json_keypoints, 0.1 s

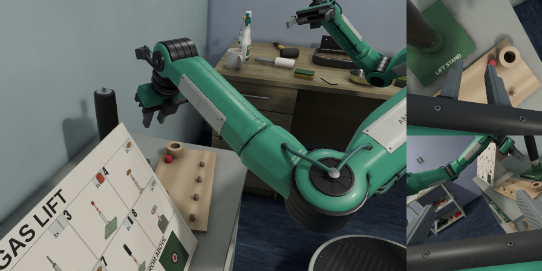R 518 -52 348, -17 98 -7, 94 14 -31, 110. L 633 521 168, 46 -12 -88, -25 -97 0, 30. Camera 99 1016 549, 53 -69 -50, -78 -63 4
{"right": {"points": [538.9, -170.0, 356.5, 457.3, -61.2, 368.1, 579.6, -42.9, 327.8]}, "left": {"points": [577.1, 535.1, 273.8, 626.6, 496.7, 168.4, 638.9, 545.0, 168.4]}}

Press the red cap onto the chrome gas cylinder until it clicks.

{"right": {"points": [539.1, -170.1, 356.2, 457.5, -61.3, 367.8, 579.8, -43.0, 327.7]}, "left": {"points": [579.9, 528.2, 244.3, 621.8, 481.7, 139.0, 642.4, 527.2, 138.9]}}
